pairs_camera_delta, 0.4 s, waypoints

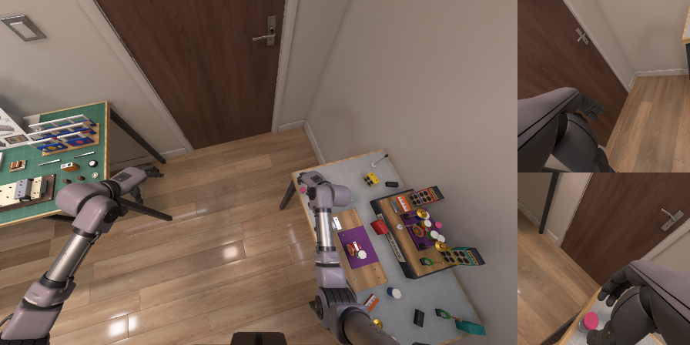R 205 68 875, 0 37 93, -43 -84 33, 43, tips 14 18 125, 23 75 126, 5 76 125, -11 40 66, -27 38 59. L -392 55 705, 0 36 93, -38 86 -34, 96, tips 15 12 123, 26 -105 124, 5 -106 125, -16 -106 122, -40 -102 103. Base. Head 0 69. Camera 1707, 0 -36 -93

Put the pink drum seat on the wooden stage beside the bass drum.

R: position x=+1 y=+10 z=+23 rotation rx=+0.1 ry=+0.0 rz=+0.1 grip=-11 thumb thumb_x=+1 thumb_y=+6 thumb_z=+0 index index_x=-1 index_y=-6 index_z=+0 middle middle_x=+0 middle_y=-5 middle_z=+0 ring ring_x=+0 ring_y=+0 ring_z=+0 little little_x=+0 little_y=+0 little_z=+0 | L: position x=+0 y=+0 z=+0 thumb thumb_x=+0 thumb_y=+0 thumb_z=+0 index index_x=+0 index_y=+0 index_z=+0 middle middle_x=+0 middle_y=+0 middle_z=+0 | base forward=+0 left=+0 turn_left=+0.0
